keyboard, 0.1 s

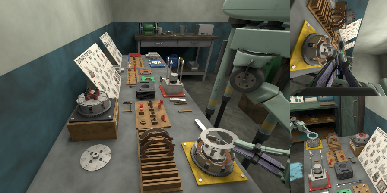R 263 306 255, -62 24 75, -14 -97 19, 1. Base. Camera 431, 0 51 86, 100 -1 0

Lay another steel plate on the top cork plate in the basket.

> d1 f3 x1
